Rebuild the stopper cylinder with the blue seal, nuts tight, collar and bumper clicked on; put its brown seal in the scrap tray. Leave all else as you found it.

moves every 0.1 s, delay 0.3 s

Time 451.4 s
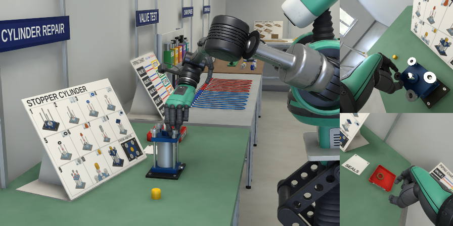C513 R530576716500600500402500520022t515522624i515573626m507544574r490540566l479539559e620563752 L505597615500600501537499593016t515475625i515431626m506457574r490459566l479461560e537524561

L500500500
hold
L500500501
hold
L500500500
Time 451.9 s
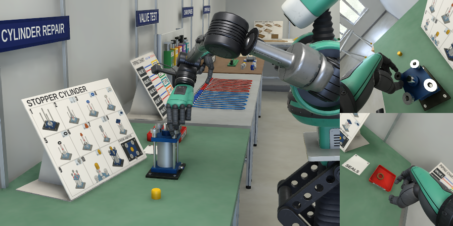C513 R530575716500600500402500520022t515522624i515573626m507544574r490540566l479539559e620563752 L505597615500600500527500596016t515475625i515431626m506457574r490459566l479461560e537523564

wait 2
L500500500500501500500t499496500i500505500
L500500500500503500500t499495500i500506500
L500500500500507500500t500495500i501507500
L500499500500514500500t500495500i500502500
L500499499500531500500t501497499i501506498e506493480
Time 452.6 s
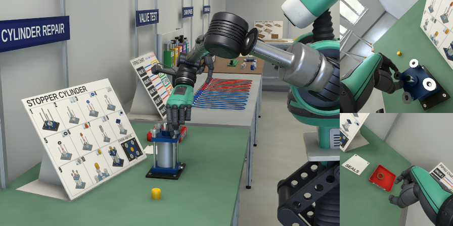C513 R530576716500600500402500520022t515522624i515573626m507544574r490540566l479539559e620563752 L505598615500600500528500596014t515473625i515433626m506457574r490459566l479461560e537523564

L500500499500546500500t501491497i502512496m500500498r500500498l500500498
L500500499500553500500t501484495i503518494m500500497r500500497l501500497e513493460
L500499499500555500500t500483494i502518494
L499499499500555500500m500500497r500500497l501499497e519504448
L499499498500555500500m500500497r500500497
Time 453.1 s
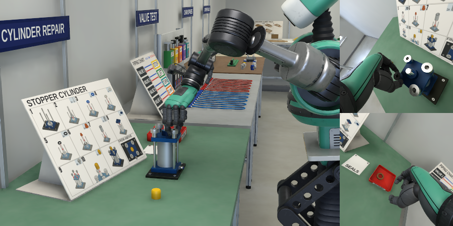C513 R530576716500600500402500520022t515522624i515573626m507544574r490540566l479539559e620563752 L505598615500600500573500568009t516471624i516436625m506456573r490459565l478461559e539521556

L500499498500555500500t500483495i503516495m500500497l500500498e524516450
L500499498501554500500m500500497r500500497l500500498
L499499499501548500500
L499499499501543500500m500500497r500499497l500499498e513512480
L499499499501541499500
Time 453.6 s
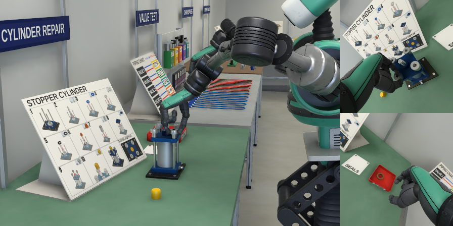C513 R530576716500600500402500520022t515522624i515573626m507544574r490540566l479539559e620563752 L505598615500600499596499473009t516470624i515437625m506456569r490460561l479460555e549524531

L499499500501540499500m500500497r500499498l500499498e501520491
L499499500501539500500e495529495
Re500499500 L499499500501541499500e490533501
L499499500500545499500i502517494m500499498r500499499e485530509
L500499500500550499500
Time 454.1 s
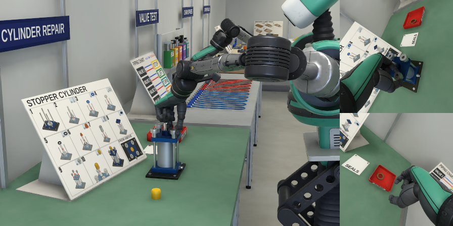C513 R530575716500600500402500520022t515522624i515573626m507544574r490540566l479539559e620563752 L505598615499600499548500412009t516470624i516437626m506456565r490459557l478459552e555533521

L500499500500553498500
L500499501501546498500
L500499501501526498500t496484495i503518494r499499499
L501499500500509499500
L501499500
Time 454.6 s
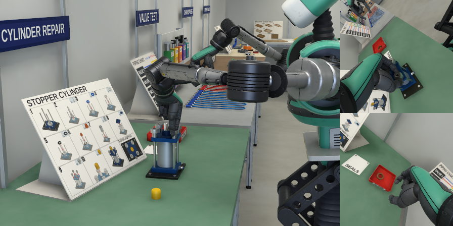C513 R530576716500600500402500520022t515522624i515573626m507544574r490540566l479539559e620563752 L505598615499600500463499407009t519470624i515436625m506455562r490458556l478459551e546546527

hold
Lt493484495i503518494
Lt493483494i503519493
L500499501500512500500t494482494i504520493e495497509
L500499501500526500500i504521493
L499499502500534500500
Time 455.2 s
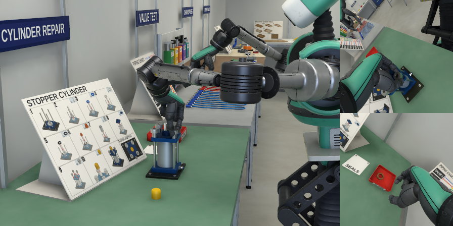C513 R530575716500600500402500520022t515522624i515573626m507544574r490540566l479539559e620563752 L505598615500600500450500413009t519470624i515436625m506455562r489457556l478459551e542547532

L499499502500535500500t493481494e485501531
L499499502499525500500
hold
hold
hold
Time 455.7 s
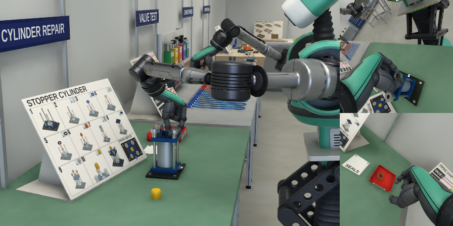C513 R530575716500600500402500520022t515522624i515573626m507544574r490540566l479539559e620563752 L505598615500600501419500442009t519470624i516437626m506455562r489457556l478459551e537547542

Lt494484495i502518494
Lt498493498i501508498
Lt501500500i500499500
Lt501501500i500499500
Lt500502500i500498500
